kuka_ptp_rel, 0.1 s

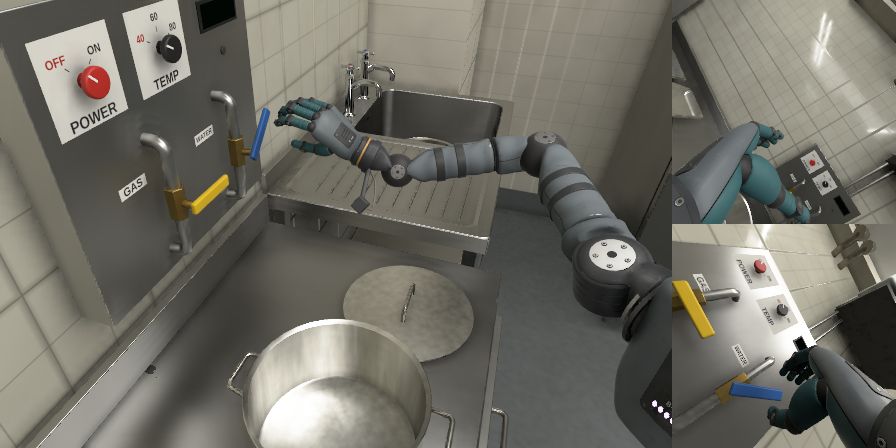R joints 69 119 -83 92 -56 -36 127, 330 -713 396, 51 -84 -21, 47 6 88, 47, tips 15 16 124, 21 78 125, 4 78 125, -12 79 122, -27 81 109. L joints 78 25 3 140 68 -94 132, 304 56 586, 13 -98 17, -99 -14 -3, 96, tips 15 12 123, 21 -106 124, 4 -106 125, -13 -107 122, -28 -104 102. Torso joints 737. Camera 603 98 794, -34 -74 -59, -91 42 0

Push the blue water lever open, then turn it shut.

R: PTP_REL {A1 -0.26, A2 -0.54, A3 -0.46, A4 -1.86, A5 -5.31, A6 -0.03, A7 1.71}
R: GRIP(47.7)
